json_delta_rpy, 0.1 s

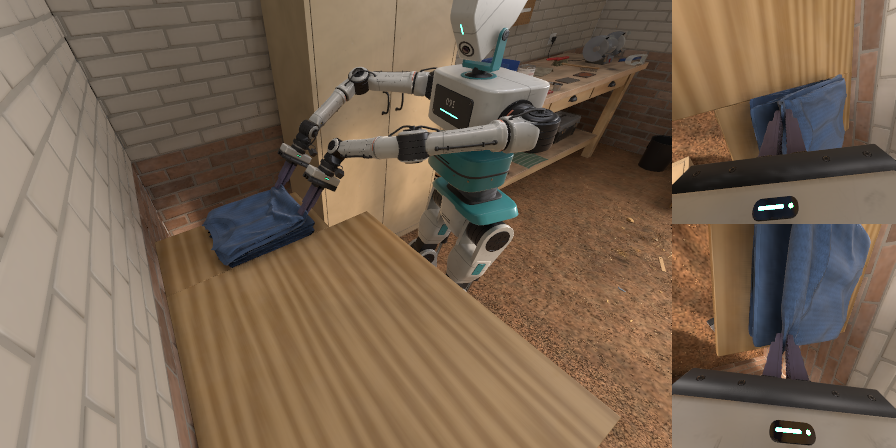R 708 -267 93, 60 18 -78, 74 22 63, 7. L 646 -53 93, 61 18 -77, 74 22 63, 8. Base. Camera 735 836 743, -18 -76 -63, -96 27 -5

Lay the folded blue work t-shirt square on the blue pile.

{"right": {"position": {"x": -2.0, "y": -0.3, "z": -1.6}, "rotation": {"roll": 0.3, "pitch": -1.6, "yaw": 0.0}, "grip": 0.03}, "left": {"position": {"x": -2.2, "y": -0.6, "z": -1.7}, "rotation": {"roll": 0.2, "pitch": -1.4, "yaw": 0.0}}}
